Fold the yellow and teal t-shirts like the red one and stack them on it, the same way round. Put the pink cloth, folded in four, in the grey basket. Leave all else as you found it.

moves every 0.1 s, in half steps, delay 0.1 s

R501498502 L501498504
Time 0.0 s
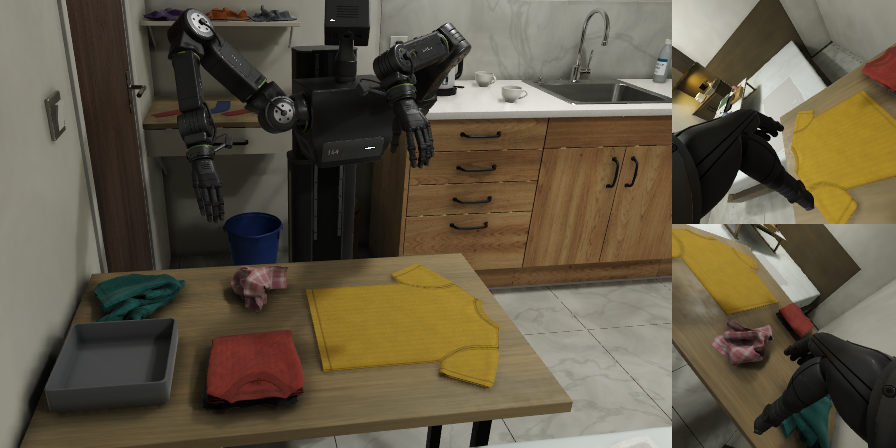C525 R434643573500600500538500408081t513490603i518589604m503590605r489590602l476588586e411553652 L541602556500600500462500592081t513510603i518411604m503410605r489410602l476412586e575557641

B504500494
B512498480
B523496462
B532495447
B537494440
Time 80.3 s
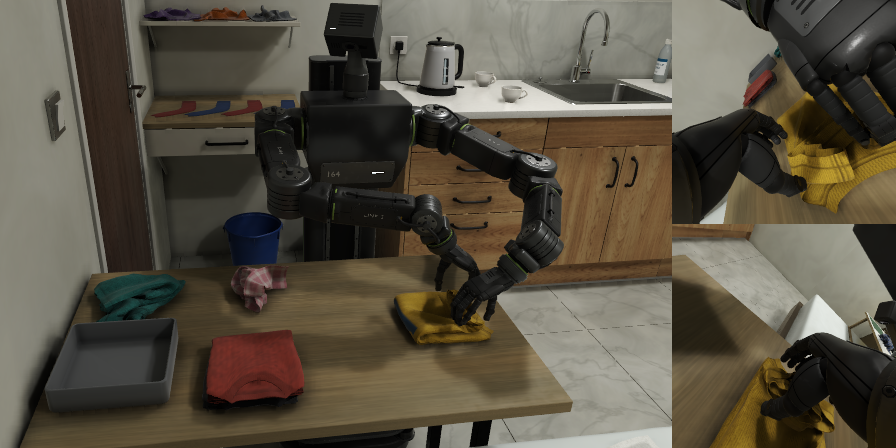C525 R571671536493600499599507510059t513504605i518575605m503575605r489575602l477575592e478620546 L574671507490599498598510519058t512496604i518426606m503426605r489425602l477424591e620621581

R496498499501500496500 L496498501501500496500
hold
hold
hold
hold
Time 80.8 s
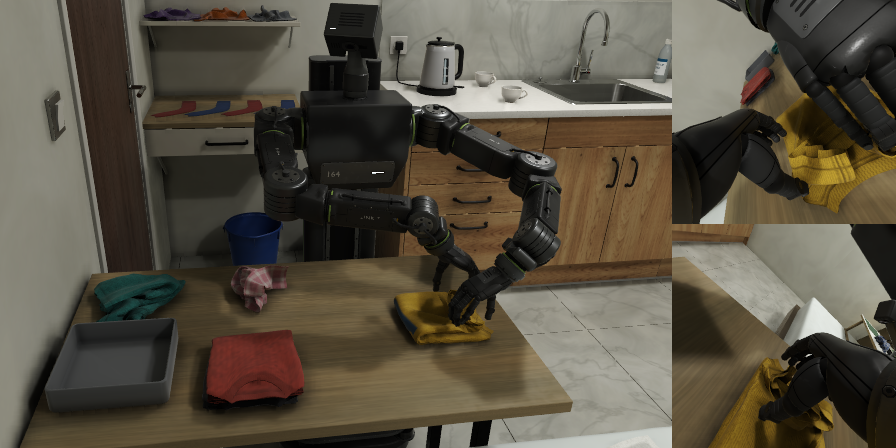C525 R571671535496600500599504510066t513500605i518579605m503579605r489579602l477578590e477621546 L574671507493600499598507519065t512499604i518422606m503422605r489421602l477423591e620620580

R496498501499500498500 L497498503499500498500
R494498502 L495498504501500496500
R492498501501502496500 L493498505502500493500
R492500501501502491500 L491498505501500491500
R489500498500502489500 L489498506502500487500
R489502498502502487500 L488498508503500484500e492480490
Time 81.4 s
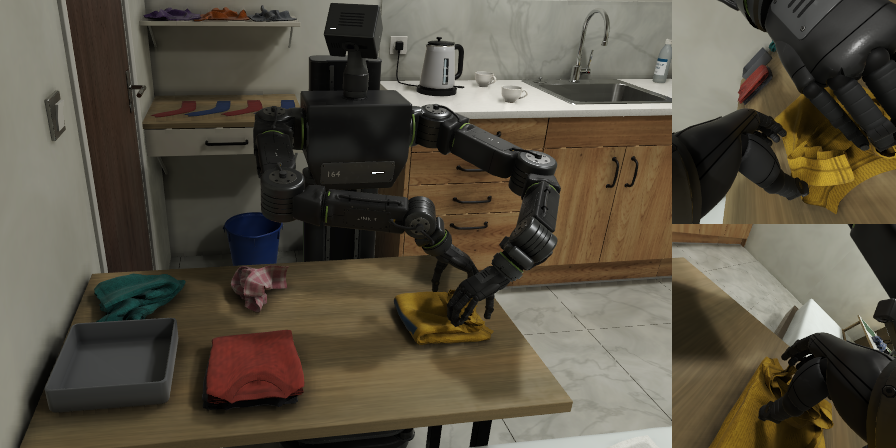C525 R570671535499600500600501509066t513500605i518579605m503579605r489579602l477578590e475621546 L573671507496600499598504520065t512499604i518422606m503422605r489421602l478423591e620619580

R489502498501502485500 L489500510504500480500
R488504496502504482500 L489502512505500477500
R490504497502504480500 L490502514504500475500
R490506497502504480500 L490504514506500475500
R494510496501502478500 L493506515505500477500
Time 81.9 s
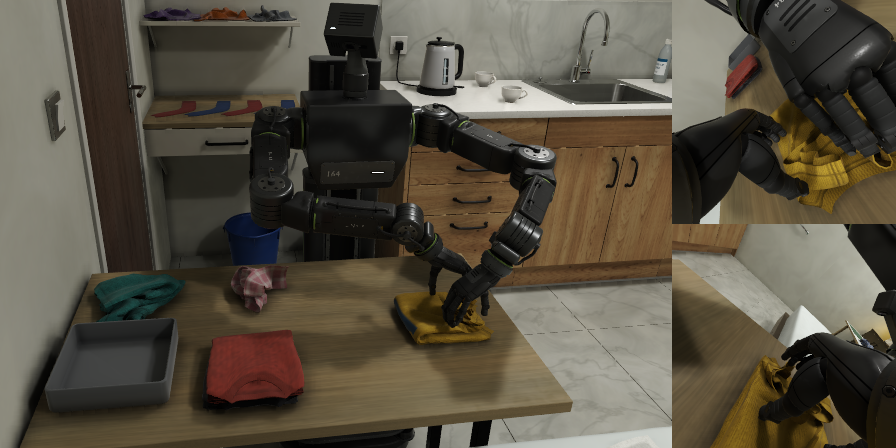C525 R569672534510599501599490507066t513500605i518579605m503579605r489579602l477578590e469625546 L572672509510599502597489520065t512499604i518422606m503422605r489421602l478423591e619616578

R497514497501502478500 L495510517505500479500
R501514497502500480500 L501510515503500484500
R507510502501500485500 L506510513502500487500
R516506503 L516506509
R527502505 L527504510
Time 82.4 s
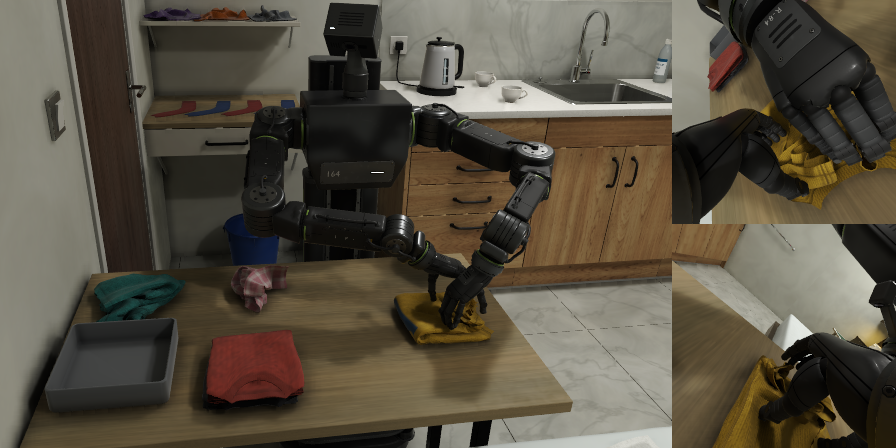C525 R569674533522597502597478506066t513500605i518579605m503579605r489579602l477578590e465631548 L573674512523597504595477519065t512499604i518422606m503422605r489421602l478423591e618613577

R539500508 L537500508
R546500510499500498500 L546500510
R548500511 L550500510
R548500511 L550500510e519498517
R548500511e551496506 L548500509e515496514
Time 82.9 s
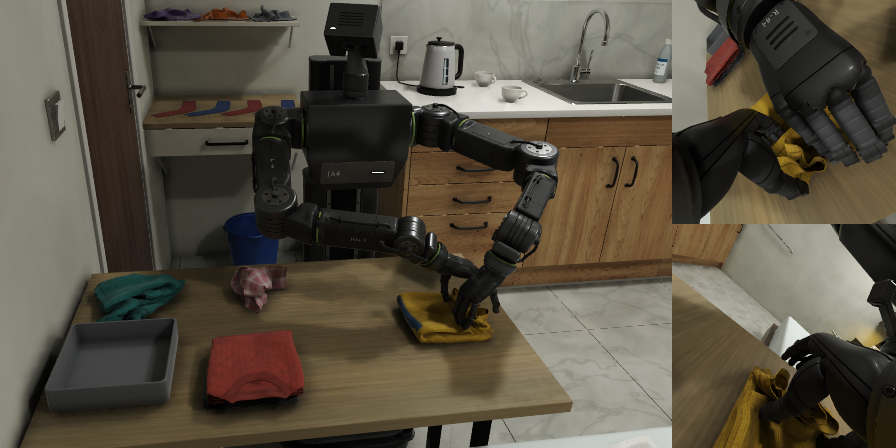C525 R577675535524597502597476506066t513500605i518579605m503579605r489579602l477578590e472632549 L581674513524597504595476519065t512499604i518422606m503422605r489421602l478423591e621614580

R546500510 L548500509
R548502509 L548502509
R548502509 L548504509
R548502511 L546504510
R546502510 L545504508
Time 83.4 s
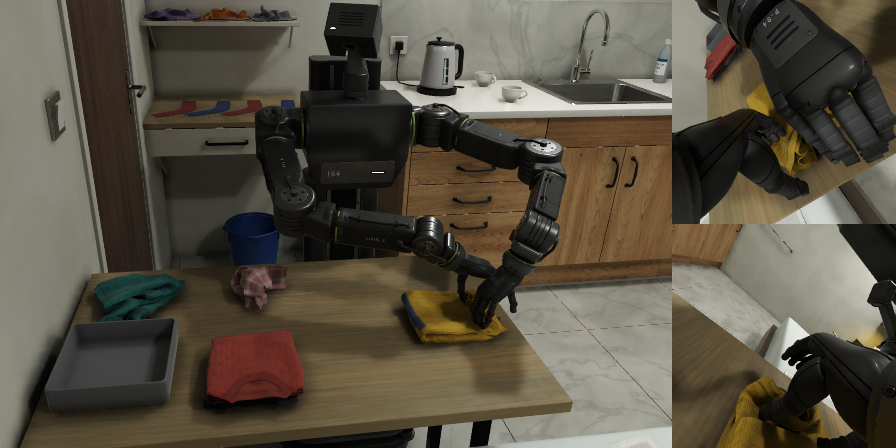C525 R587675536524597502597476506066t513500605i518579605m503579605r489579602l477578590e481632550 L590675514523597504595476519065t512499604i518422606m503422605r489421602l478423591e624613583

R539502510 L539502508
R532500508 L534500507500500500500
R523494507499504503500 L528494507499500504500
R516484509499508504500 L523486507499500509500
R510474509498512507500 L517474507498500511500
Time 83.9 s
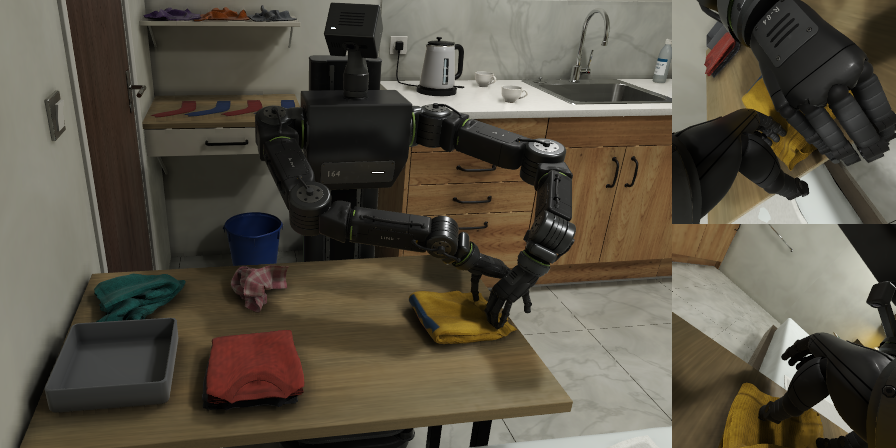C525 R594675537523597502597477505066t513500605i518579605m503579605r489579602l477578590e490632552 L598675515522597504595477519065t512499604i518421606m503422605r489421602l478423591e627614586

R506466511499512509500 L513466506498500511500
R504462511499510509500 L508464506497500510500
R501464510500508506500 L506466504499500509500
R499472509 L504474505498500507500
R498480505501504502500e502478495 L501480504
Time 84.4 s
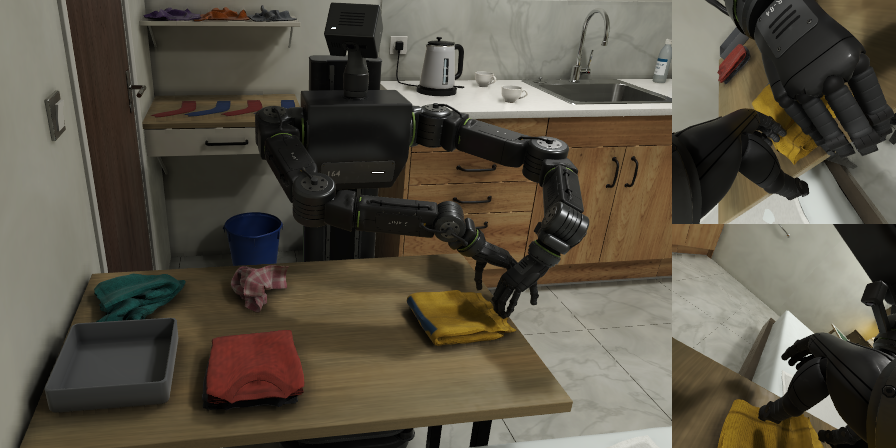C525 R596669539518598500598482499066t513500605i518579605m503579605r489579602l477578590e492626551 L600670516515599503597484519065t512499604i518421606m503422605r489421602l478423591e629613589

Re503486497
hold
R499496503
hold
hold
hold
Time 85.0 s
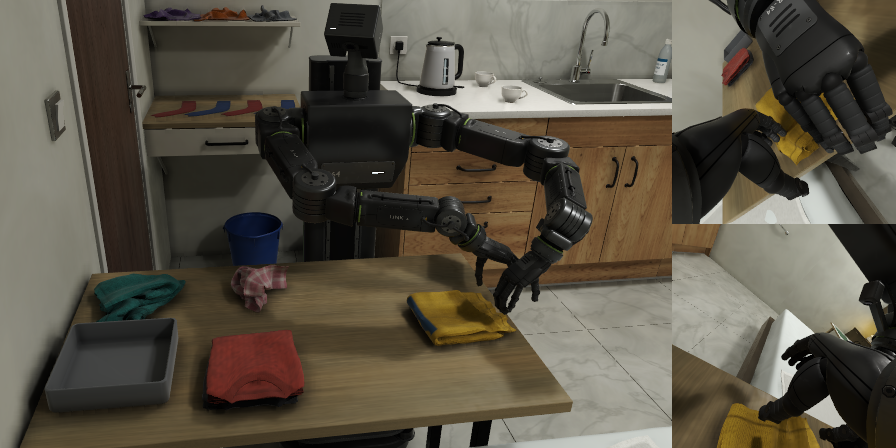C525 R596668539517598500598483497066t513500605i518579605m503579605r489579602l477578590e492623551 L600668516514599503597486519065t512499604i518421606m503422605r489421602l478423591e630613589

R491494503498502501500 L496498501
R483490506500504500500m500499500r500499500 L496496501
R469482509500508500500i500499500 L492494501
R453474510500514500500t500501500l499501500 L490490501t500499500i500501500m500501500r500501500l499498499e496490495
R432462513500520500500t500504500i500498500m500499500 L487488500
R414454515500524500500t500501500m500499500r500499500l499500500 L484486501m500502500r500502500l499499500
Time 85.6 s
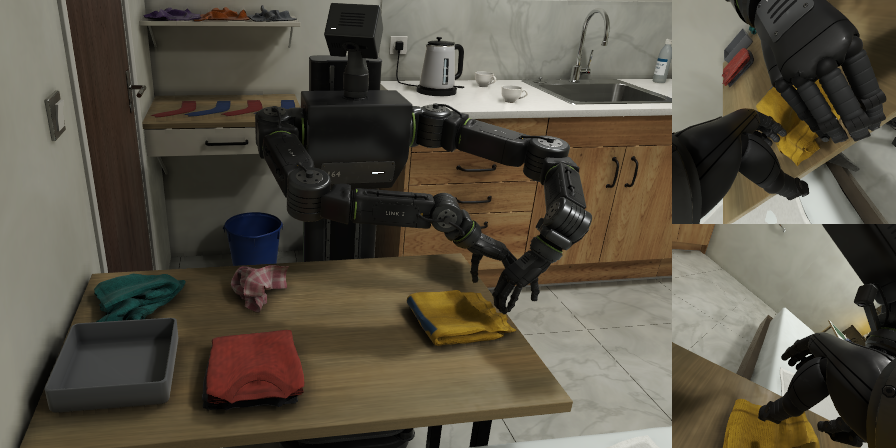C525 R592666540517598499598483493066t513500605i518578605m503578605r489578602l477578590e488622549 L600667516514599503597486519065t512499604i518422606m503422605r489421602l477423591e630613589

R400446516500530500500t500503500i500498500m500498500l500499500 L479486501501500497500t500495501m500501500r500501500
R389442511500534500500t500508500i500495500m500496500r500498500 L475484500t501490500i500503500m500502499r500502500
R384442507500536500500t500502500i500499500m500499500l500499500 L472486499t500499500i500499500m500500499r500501500
R381444499500536500500t500506500i500496500m500498500r500498500l500499501 L468488500t500496500i500502500m500502500r500501500
R378450491500536500500t500497500i500501500m500500501l501497501 L466492501499500498500t500504500m500501501
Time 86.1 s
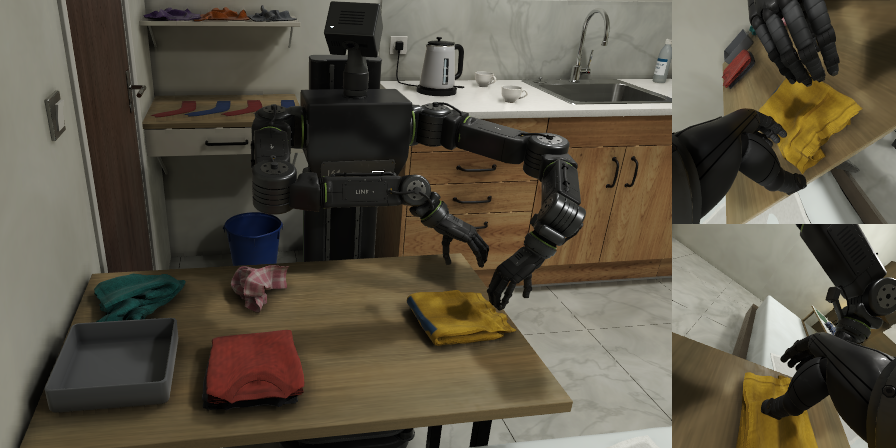C525 R574656542517598495595482474055t513507605i518574605m503575605r489577602l477578590e469616545 L596665516515599503597485519056t513492605i518424606m503424605r490424602l477422591e629611588

R378452485501536502500t500498500i499500500m500499500r500498500e396476506 L462494501499498498500r500501500l500501500
R376454480501536502500i500501500l500499500e396474513 L456496501501498497500
R376456473501534502500e397472519 L450496503501498497500i500501500r500501500
R374458468501534502500t500504500i500498500m500499500r500499500e395476526 L444496503501498496500t500496500m500501500
R375460463501536502500t500501500m500499500r500498500l500499500e395474532 L440496504t500499500r500501500e487498488
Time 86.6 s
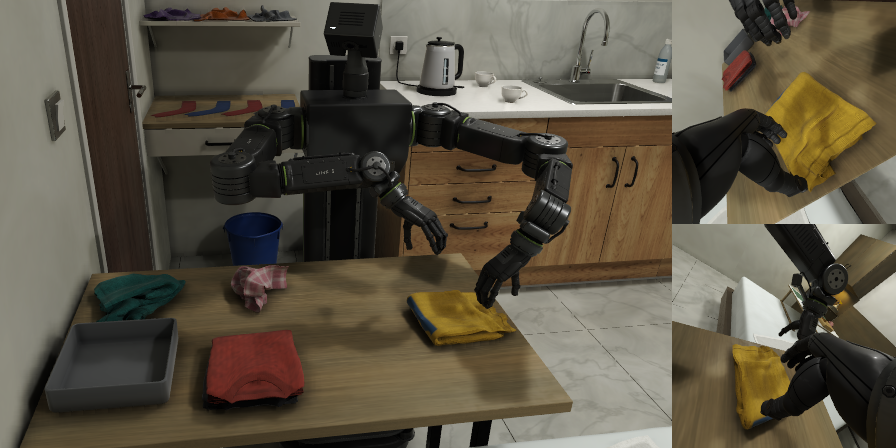C525 R550647539515598491586482452057t513505605i517574605m503574605r489574602l477575591e448612546 L589664516516599504597484520059t513496605i518425606m503425606r490425602l477424591e628610586

R374462459500536500500t500503500i500498500r500499500e397476538 L438496505t500497500i500501500e483490481
R375464457500536500500t500508500i500495500m500496500r500498500 L436498505501498497500t500494500i500504500m500503500r500501500l500501501
R375464452500536500500t500501500i500499500m500499500r500499500 L438498505t500500499i500499500m500500499
R377466450501536502500t500505500i500497500m500498500r500498500l500499501 L439498507501498497500t500502500i500501500m500501500r500501500
R379468449501536502500t500497500i500501500r500499500 L443498505499498498500i500499500
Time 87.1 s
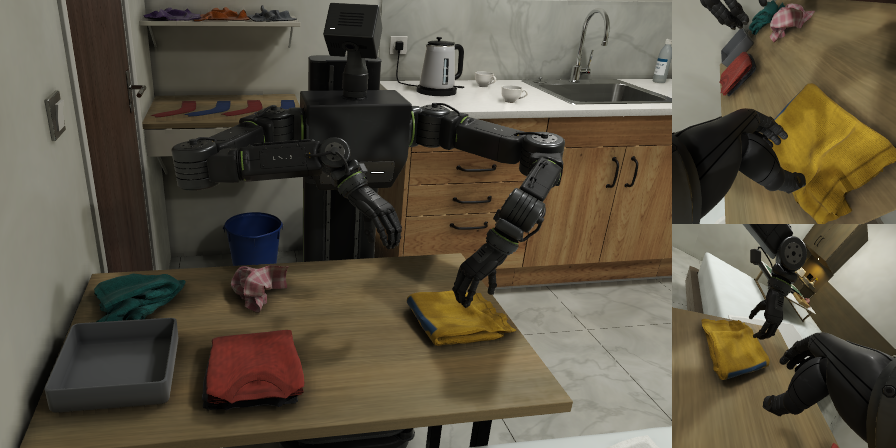C525 R526640530513598488572482433047t513511605i517570605m503571605r489572602l477574591e428608554 L577664516518598504596481521051t513491605i517427606m503427605r490426602l476424591e624609583

R380470448501534502500r500499500l500498500 L444498505499498498500
R384472447501534502500r500499500l500500499 L451500504499498498500
R388474446501532502500t500500499i500499500l500499500e438486553 L455500505501498497500i500499500
R390474441500530500500i500499500m500499500r500499500 L458502506i500501500
R391474436500526500500t500501500m500498500r500499500l500498500 L461506505e481496483
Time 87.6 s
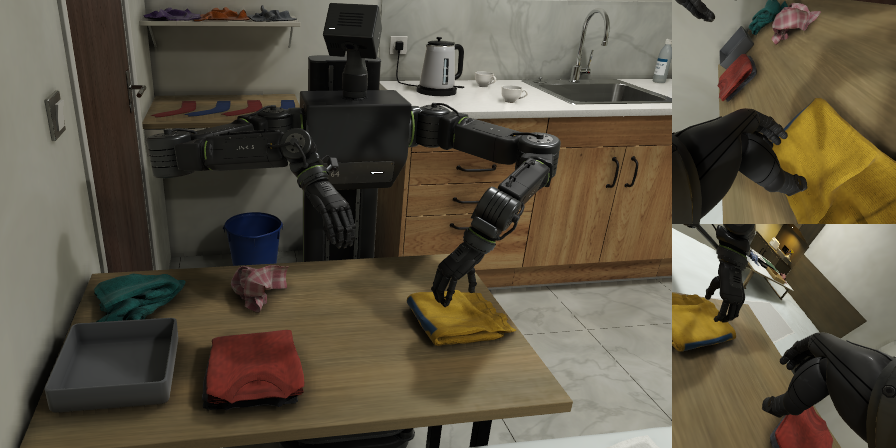C525 R503634520510598486555483418050t513509605i517570605m503571605r489571602l477573591e413605565 L567664517520598505595480522055t513494605i518426606m503427606r490426602l477425592e621608579

R393476431500526500500r500499500 L464508506
R395476424498526501500m500500501r500498500 L464512506
R400480418499526503500i500499500m500499500 L466516506
R403480415499526503500i501500500l500499500 L468518505t500501500i500499500l500501500
R407482416500524500500t500505500i500498500m500498500 L472520505t500496500i500501500m500502500
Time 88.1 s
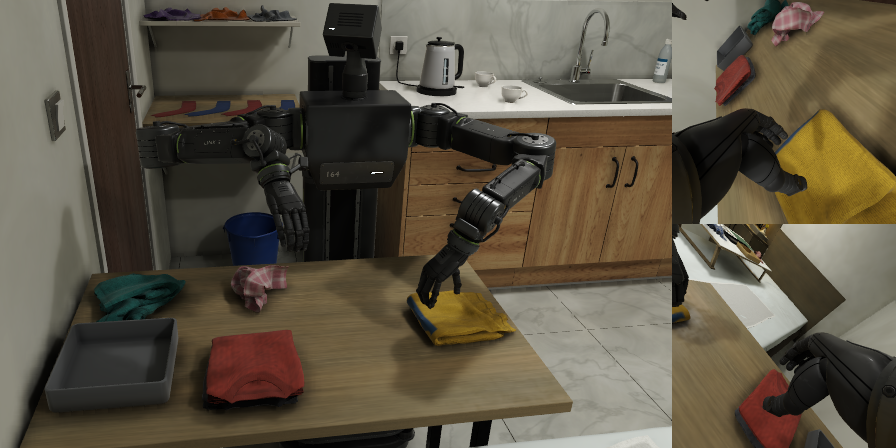C525 R482630506507598484540483410048t513510605i517569605m503570606r490569602l477571591e406604572 L559666518520598505595479523055t513495605i517427606m503427606r490426602l477425592e618608577

R415484420500522500500t500501500m500499500 L477518506t500499500i500500499m500500499
R428486428498520501500t500504500i500497500m500499500 L480516505t500496500i500501500m500501500
R443490439498516501500t500499500i500499500 L485514505t500501500m500499500
R460492457498512501500 L489510504
R473494471i500501500
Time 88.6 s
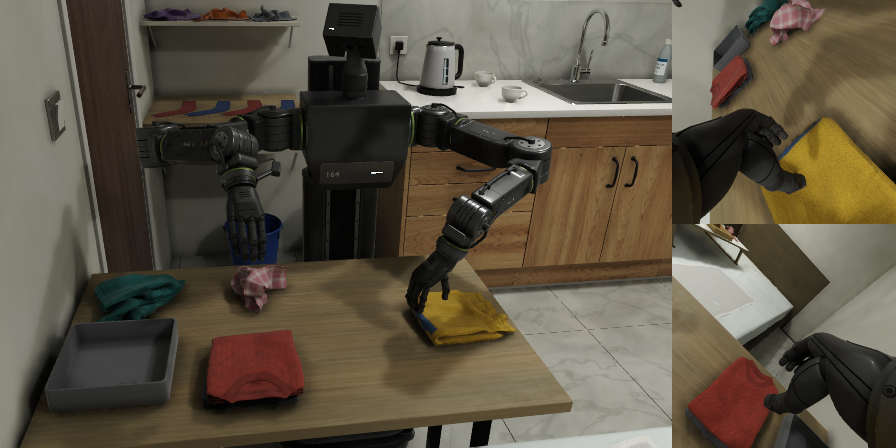C525 R466627490505599484526483405043t513513605i518567605m503568605r490569602l477570591e406604572 L555669518520598505595479523052t513492605i517428605m503428605r490426602l477426592e615610575

L497504503i500499500
hold
R499498498
hold
hold
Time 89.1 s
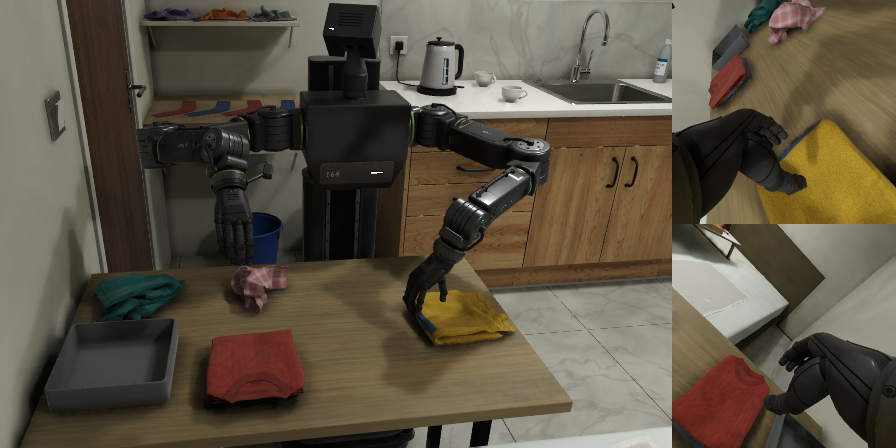C525 R462626486504598483523483404044t513511605i518568605m503568605r490569602l477570591e406604572 L554670518520598505595479523054t513493605i517427606m503427605r490426602l477426592e615610575

hold
hold
R501498504
L503498501
L505498502
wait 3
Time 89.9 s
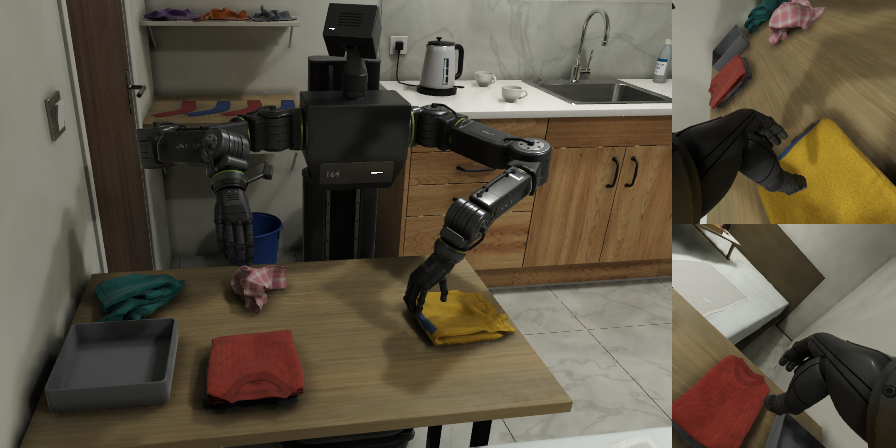C525 R462626486504598483523483404044t513511605i518568605m503568605r490569602l477570591e406604572 L554670518520598505595479523054t513493605i517427606m503427605r490426602l477426592e615610575

hold
L501500502
L501502502
L501506502
L499510503
L499516503
L499520503
L501524502
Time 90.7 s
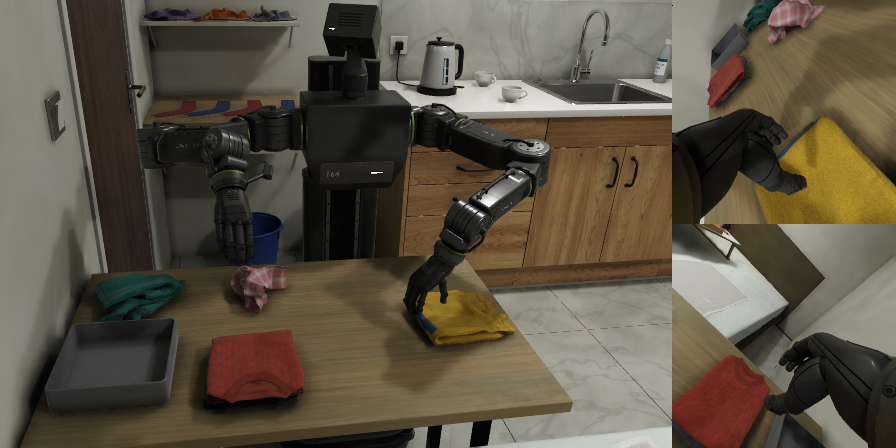C525 R462626486504598483523483404044t513511605i518568605m503568605r490569602l477570591e406604572 L554672518520598505595479523054t513493605i517427606m503427605r490426602l477426592e615611575

L501526502
L501528502
L501526502
L501522502
L503518501
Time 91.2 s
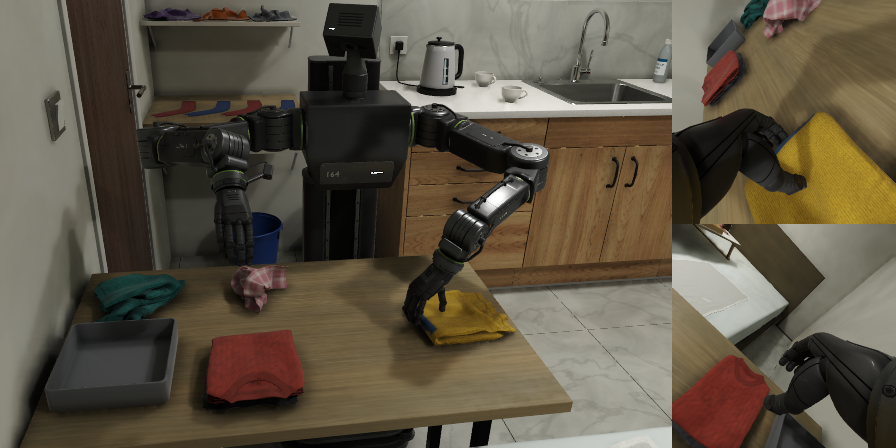C525 R462626486504598483523483404044t513511605i518568605m503568605r490569602l477570591e406604572 L554677518520598505595479523054t513493605i517427606m503427605r490426602l477426592e614614574

L503512501
L503508501
hold
hold
hold
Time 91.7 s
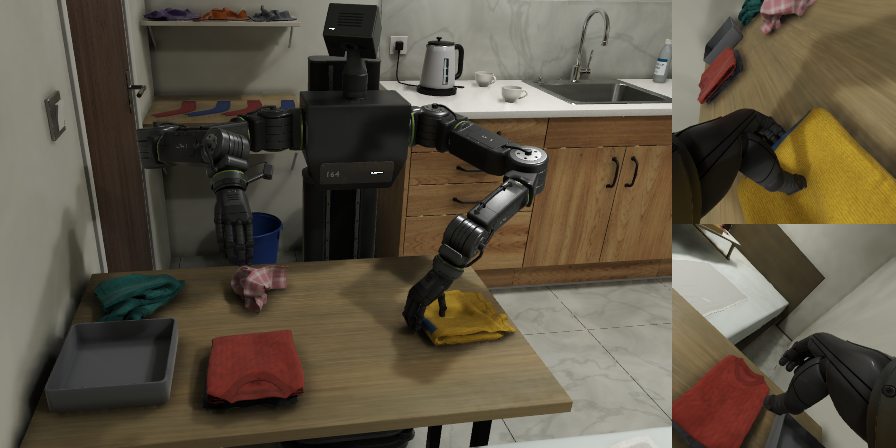C525 R462626486504598483523483404044t513511605i518568605m503568605r490569602l477570591e406604572 L554680518520598505595479523054t513493605i517427606m503427605r490426602l477426592e614616574

L501502504498500505500
L501504502497500510500
hold
Lt500499500i500502500m500502500r500503500l500502500
L503502503t500496500r500507500l500506500
L503502503499500498500t500488499i500505499m500503499r500506500
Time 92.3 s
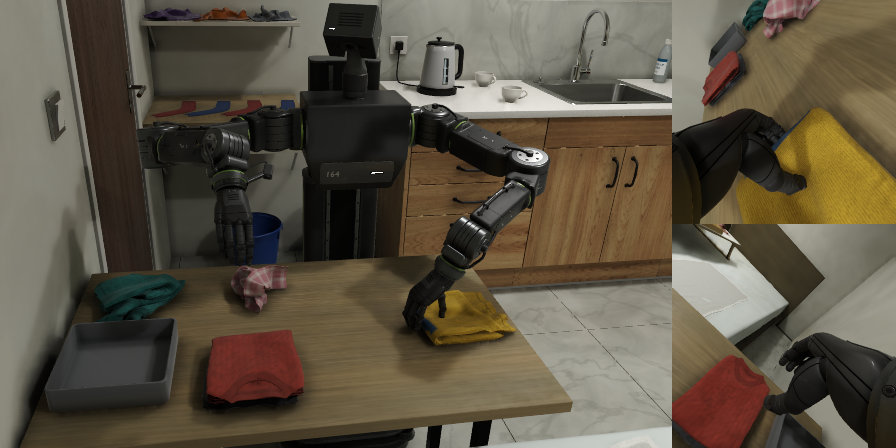C525 R462626486504598483523483404044t513511605i518568605m503568605r490569602l477570591e406604572 L554680518516599504596483523053t513494605i517428606m503428605r490427602l477426592e615617575

L506502504501500496500t501478497i500511499m500506499r500504500
L508500504t502476496i500513499m500508499r500504500l500503500
L505500502501500496500t501483496i500511499m500508499r500506500l500506500
L505498502501500496500t501493498m500507500r500507500l500507500
L505498502t500502500i500502500m500503500r500504500l500504500
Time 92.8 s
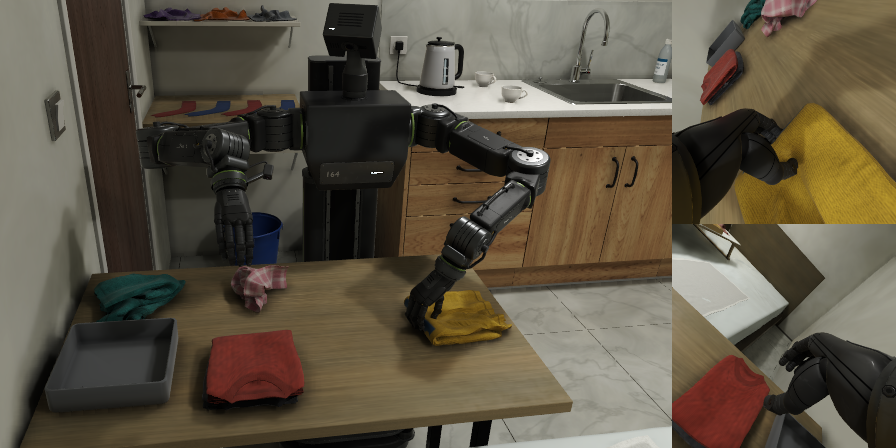C525 R462626486504598483523483404044t513511605i518568605m503568605r490569602l477570591e406604572 L555680519518598504596482523020t514471602i517440604m503436604r490435602l477434592e615617575

L506500504501500496500t499510503i500497501m500499501r499500500l500499500
L508500504t499514503i500494501m500497501r500497500l500497500e496490495
L508500504501500496500i500497501m500499501r500499500l500499500e497492497
L507498502501500496500t499509501e497490497
L505498502502500495500t500502501i500502500m500503500r500503500l500502500
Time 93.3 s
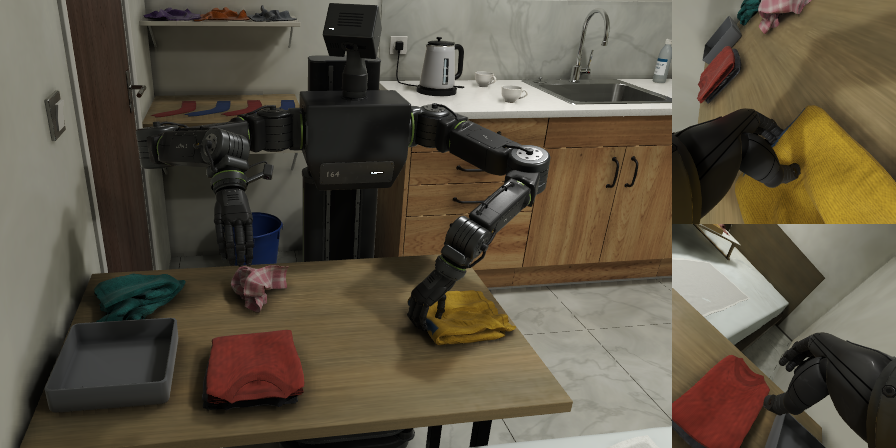C525 R462626486504598483523483404044t513511605i518568605m503568605r490569602l477570591e406604572 L556680519521598505595479523031t513481604i517439605m503437605r489437602l477436592e615615575

L505500502502500495500t500495500i500502500m500501500r500506500l500505500
L506500504502500493500t501487498i500505499m500502499
L506500504502500493500t502477494i500510498m500505499r500504500l500504500
L506500504502500493500t503471489i500515496m500508498r500503500l500503500
L505498502500500494500i500513496m500508498r500503500l500503500
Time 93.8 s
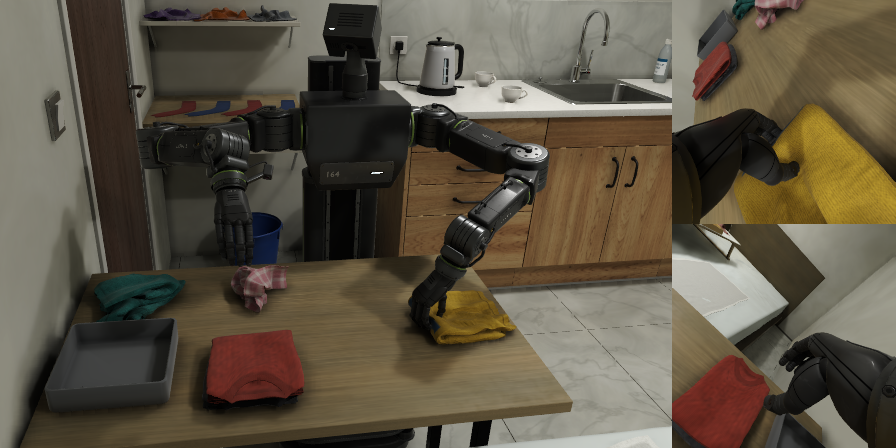C525 R462626486504598483523483404044t513511605i518568605m503568605r490569602l477570591e406604572 L557680519525597506594475522019t513473603i517443605m503441605r490443602l477441592e615614574

L505498502500500494500t501486493m500506498r500504500l500504500
L505498502502500493500t501489496i499509498r500504500l500504500
L508500504502500493500i499510497m500504499r500504500l500504500
L508500504502500493500t501489495
L506500504502500493500t501490496m500504500r500503500l500503500
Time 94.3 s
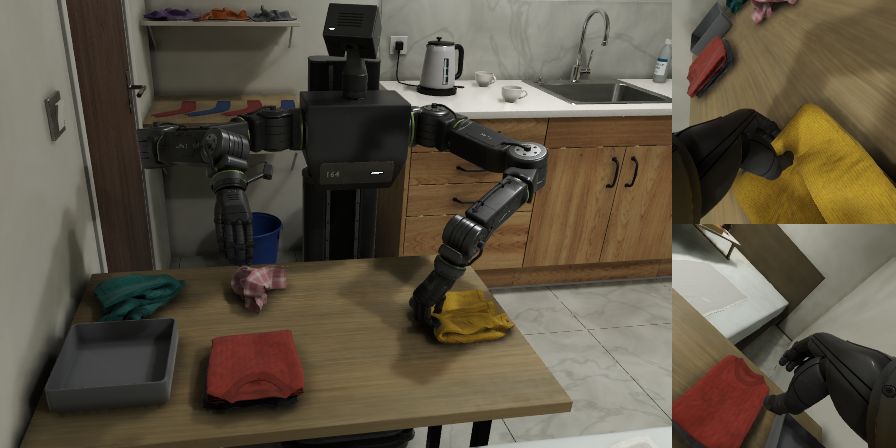C525 R462626486504598483523483404044t513511605i518568605m503568605r490569602l477570591e406604572 L558680519529595507593470522003t514463601i517447604m503447603r490448602l476446592e614613574

L503498503t501492497i500509498m500503500
Lt500494498i500508498m500502500
Lt500496499i500507499r500502500l500501500
Lt500494498i500508498l500502500
Lt502484493i500513496m501505499
Lt503478489i499516494m501507498
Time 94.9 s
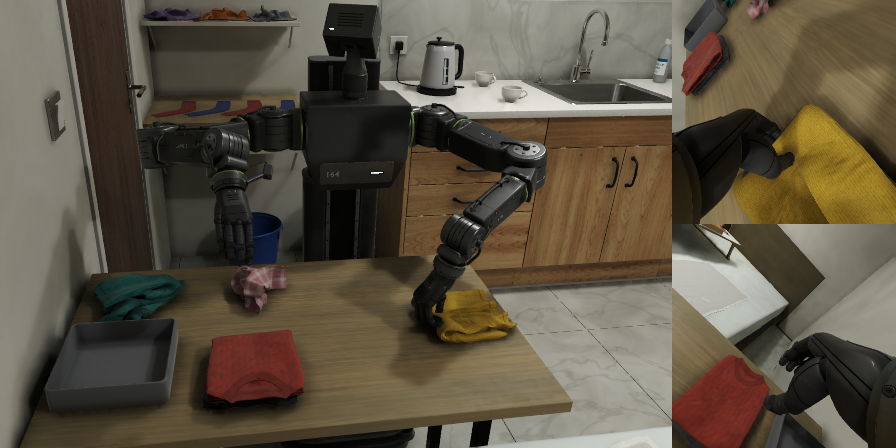C525 R462626486504598483523483404044t513511605i518568605m503568605r490569602l477570591e406604572 L558680519532594508592467522003t514464602i517448605m503449604r489451603l476450592e613612573

Lt503478488r500501499
Li499517493m500507497r500502500l500501500
Lt503478488i500518493
Lm500508497r500502500l500501500
Ll500501500
Lt503478487i501519493
Lt503477487l500501500
Lr500501500
Lm501508497r500502500l500501500
hold
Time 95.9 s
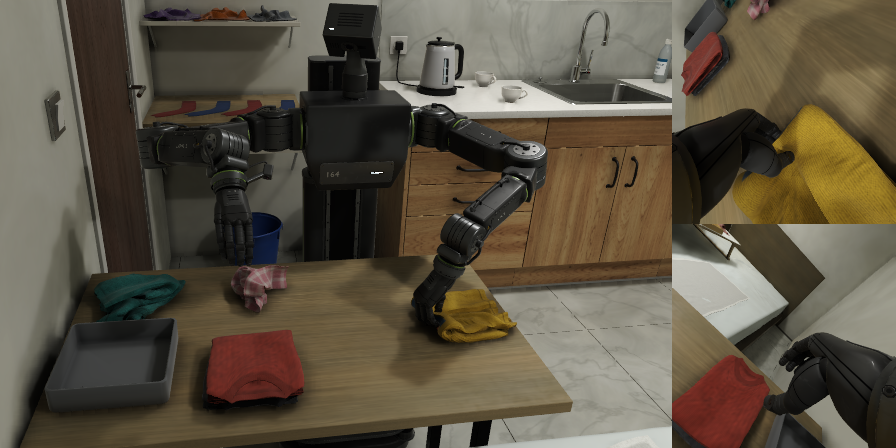C525 R462626486504598483523483404044t513511605i518568605m503568605r490569602l477570591e406604572 L558680519532594508592467522001t514463602i517448606m504450605r489454603l476453592e613612573

hold
L503498503
L503494503499500498500i499519492
L503486503500500494500
L503478501501500491500m500508496
L503466501504500486500
L505458502505500483500
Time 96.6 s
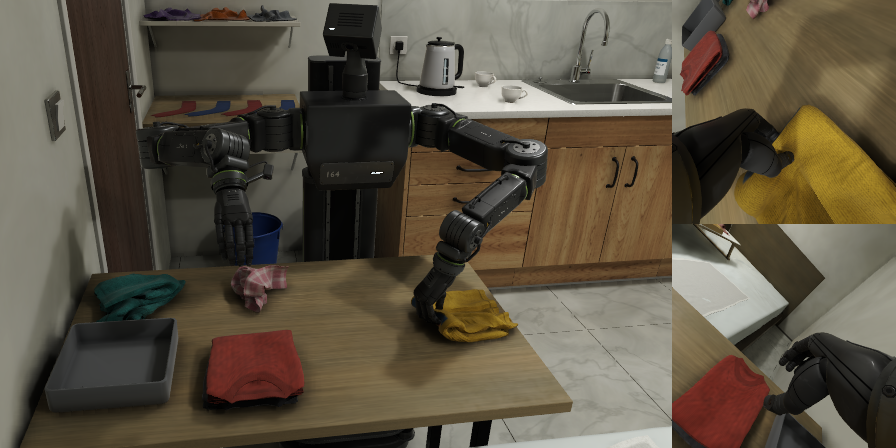C525 R462626486504598483523483404044t513511605i518568605m503568605r490569602l477570591e406604572 L559678519535593508591464522001t513463602i513449605m503451605r489455603l476453592e613611573

L508450504505500483500
L510444505503500484500
L515438505502500489500e496452499
L517436507e499444503
L522434507501500496500e505444509
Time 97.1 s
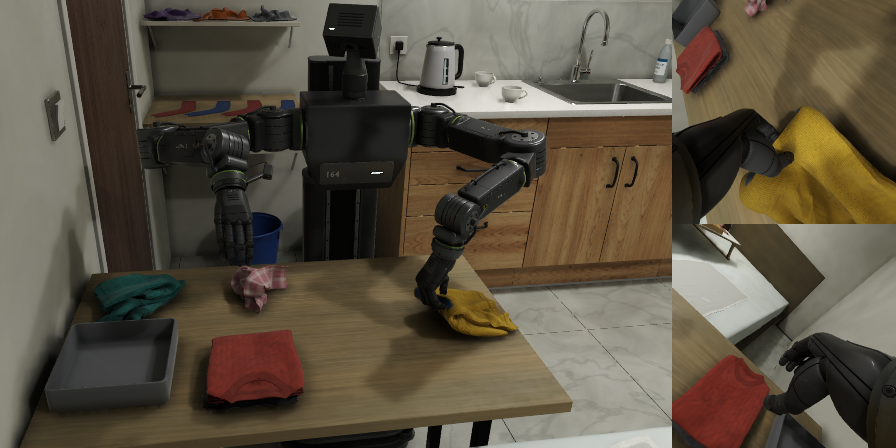C525 R462626486504598483523483404044t513511605i518568605m503568605r490569602l477570591e406604572 L561668520544589510587455521000t513463602i513449605m503451605r489455603l476453592e611605572

L524436509e509446514
L527436510500500500500e512450517
L529438509499500503500e515458518
L532438508499500509500e526470527
L537440510497500516500e536484532
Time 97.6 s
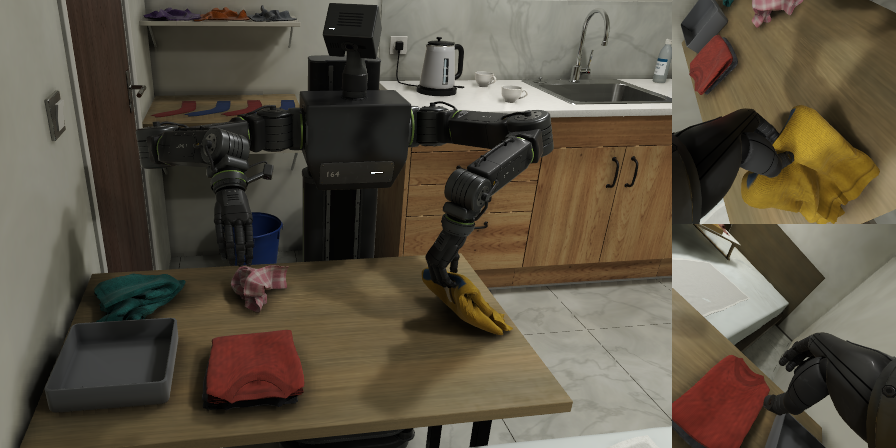C525 R462626486504598483523483404044t513511605i518568605m503568605r490569602l477570591e406604572 L566656521544589510587455521000t513463602i513449605m503451605r489455603l476453592e613594575

L539442510495500521500e542492536
L540444511495500523500
L535448509493500523500
L529450509495500523500
L519454506493498523500
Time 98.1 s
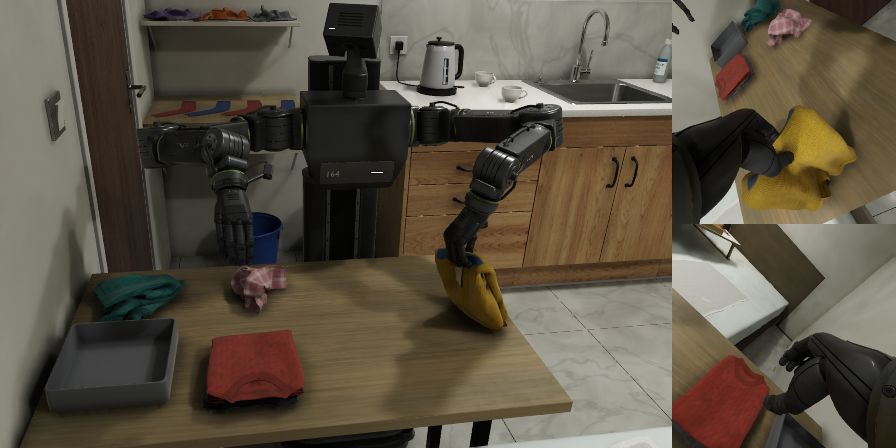C525 R462626486504598483523483404044t513511605i518568605m503568605r490569602l477570591e406604572 L572645522531595507592468522000t513463602i513449605m503451605r489455603l476453592e622592582

L513458506495496523500
L508462504493496523500
L506464504493496523500
L503466503493496523500
L503468503493496523500
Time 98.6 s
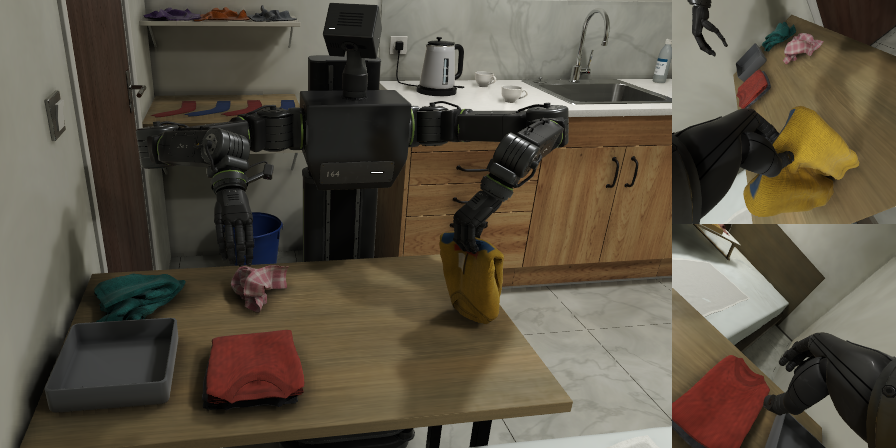C525 R462626486504598483523483404044t513511605i518568605m503568605r490569602l477570591e406604572 L574637523516599504596484525000t513462602i513448605m503451605r489455603l476453592e627593588

L503470503495496523500
L503470503495494523500
L501468504495490521500
L499466503495486517500
L492466503496482512500
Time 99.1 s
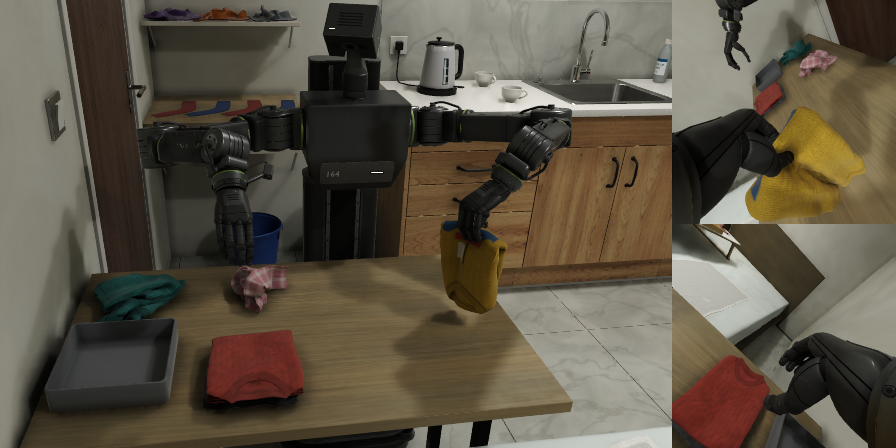C525 R462626486504598483523483404044t513511605i518568605m503568605r490569602l477570591e406604572 L574632523501600500596499529000t513462602i513448605m503451605r489455603l476453592e631595592

L487466500495478510500
L485468499496478508500
L482470498496480508500
L482474498496484508500
L485478499496486508500
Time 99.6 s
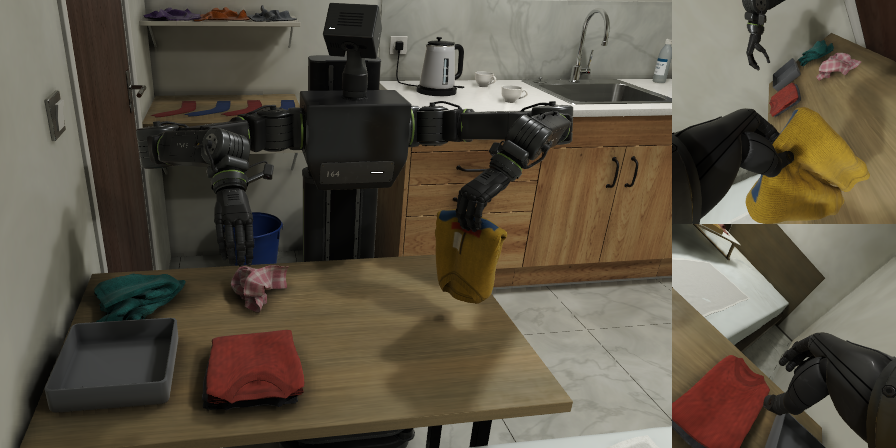C525 R462626486504598483523483404044t513511605i518568605m503568605r490569602l477570591e406604572 L571626522495600497591506542000t513462602i513448605m503451605r489455603l476453592e632594594

L489484500498490505500
L494488500499492503500
L496492501
hold
hold
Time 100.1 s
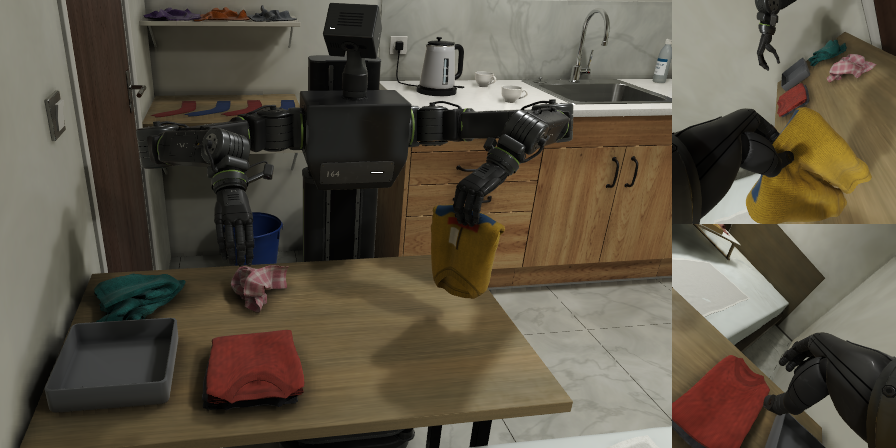C525 R462626486504598483523483404044t513511605i518568605m503568605r490569602l477570591e406604572 L569623522492600496588509547000t513462602i513448605m503451605r489455603l476453592e632592595

hold
hold
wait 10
R500498500 L498498501500498500500
R501498497 L496498499498496501500
R504496494 L490496495499492503500
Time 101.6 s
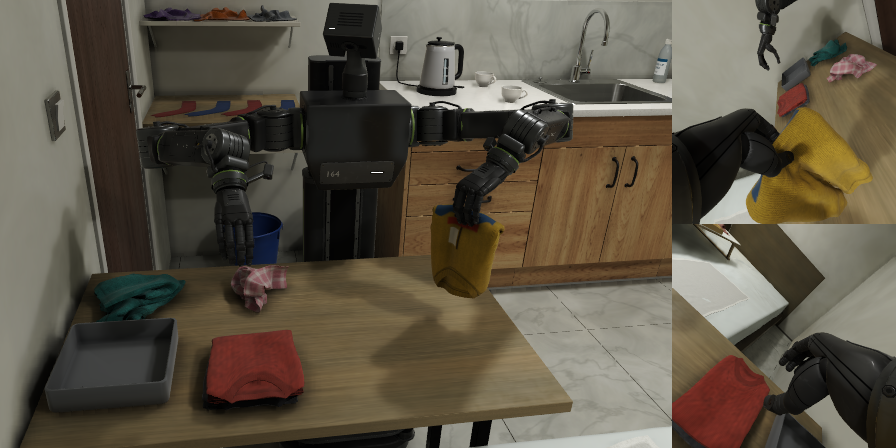C525 R462626486504598483523483404044t513511605i518568605m503568605r490569602l477570591e406604572 L569623522492600496588509547000t513462602i513448605m503451605r489455603l476453592e632592595

R507494489 L485494493497488503500
R509494484498500501500 L479492488495480504500
R510492480 L471492485493476505500
R510492475 L467490480494470506500
R512492473497498499500 L462490477492468507500e485478488
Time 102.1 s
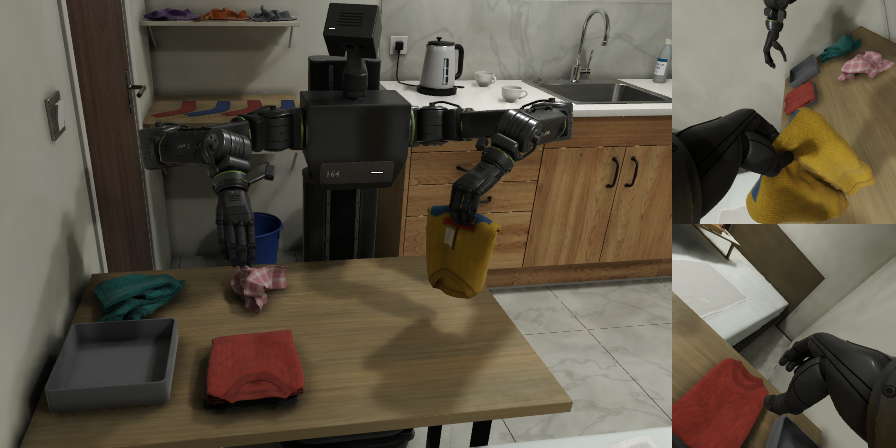C525 R463626483504598483523482404044t513511605i518568605m503568605r490569602l477570591e408604570 L566622520491599493583511555000t513462602i513448605m503451605r489455603l476453592e632591594

R513492470 L462490475492466507500e483474487
R512492468497498499500 L459490474492466507500e480470486
R513490470 L459490474492466507500
R513490470496498499500 L459492472493466509500
R513490470 L460492471492466507500
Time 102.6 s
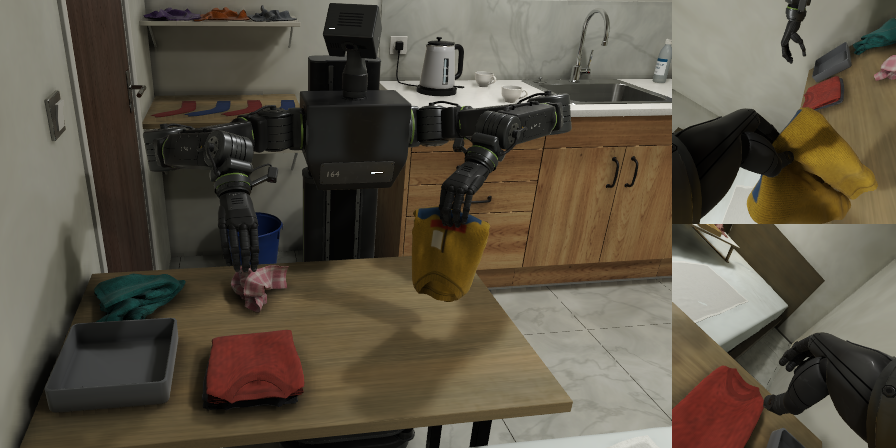C525 R466624477505598482524481405044t513511605i518568605m503568605r490569602l477570591e412603565 L558620514489598487568517572000t513462602i513449605m503451605r489455603l476453592e628586592

R513490470 L460492471492466507500
R513492470498498501500e528488477 L460492471490464508500
R513492470498498501500e527490480 L460494471490464508500
R511492471 L460494470489464506500
R511490471497498499500 L460494470489466504500
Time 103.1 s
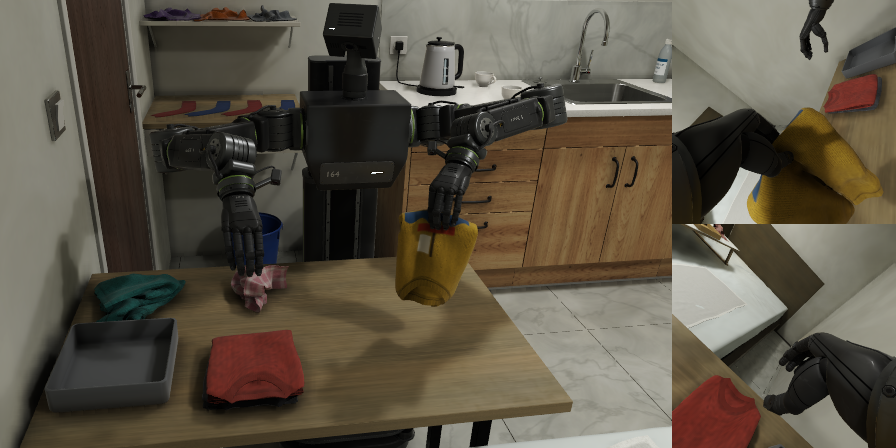C525 R468623471505598481526480405044t513511605i518568605m503568605r490569602l477570591e417602561 L550619508489597479548524584000t513462602i513449605m503450605r489455603l476453592e623581587

R512490473 L459496468489466504500
R512490473496498499500 L459496468486466503500
R512492473 L461496467486466503500e444490460
R512492473 L461494467484466503500e440488462
R512490473 L460494465484466503500e437492460
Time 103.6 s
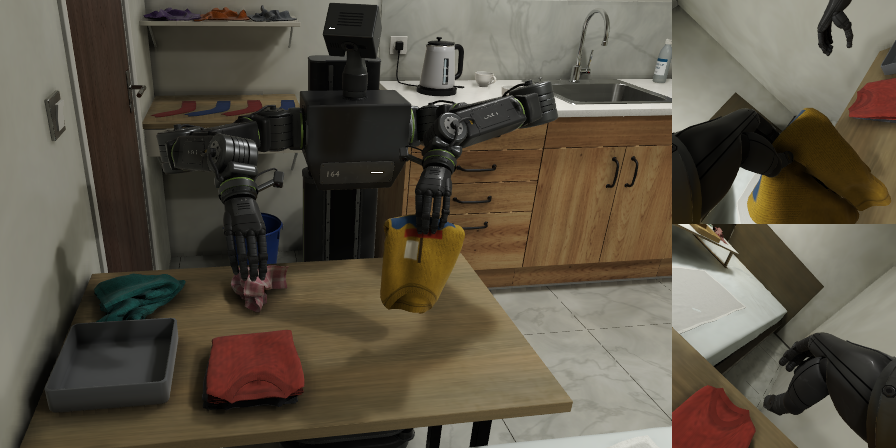C525 R470622465506598479527479406044t513511605i518568605m503568605r490569602l477570591e422601558 L542619501493595469528531591000t512462602i513449605m503450605r489455603l476453592e613578580

R514490472497500499500 L460494465484466503500
R512490473 L462496463486466503500
R512492475 L462496464486466503500
R510492475497498499500 L464498464488466502500
R511492477 L465498468488468502500
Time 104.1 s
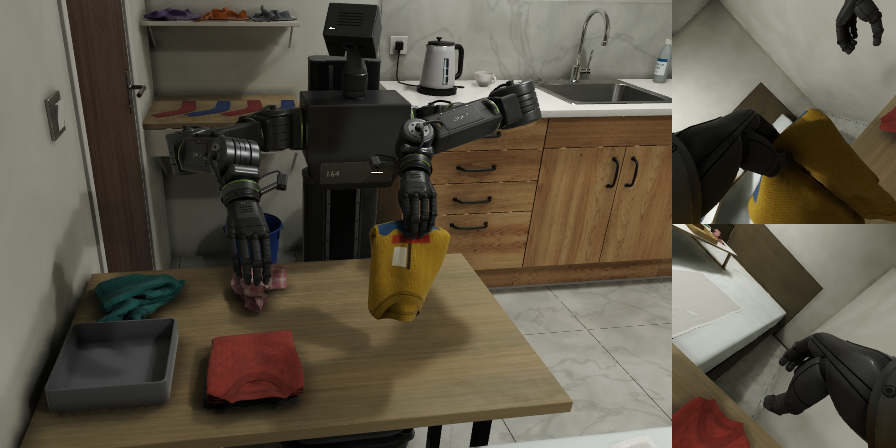C525 R472620459506597478527478406044t513511605i518568605m503568605r490569602l477570591e428601554 L535618493499592460506540591000t512462602i513449605m503450605r489455603l476453592e601577573

R511492482 L471498472490474501500
R509492484498500501500 L477498476490478501500
L484498484492484501500
R506494494498500501500 L490498491
R504496499
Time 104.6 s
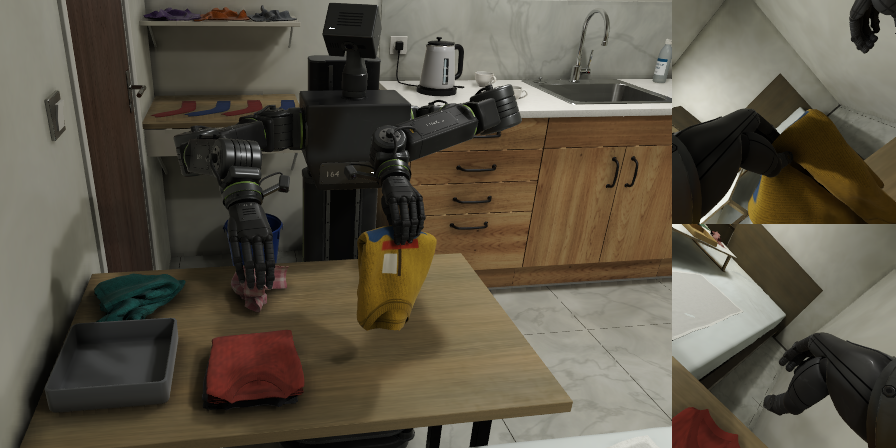C525 R474619454507597478527477407044t513511605i518568605m503568605r490569602l477570591e433600552 L529618487506589454489546588000t512462602i513449605m503450605r489455603l476453592e589579568

hold
hold
L501498502
hold
hold
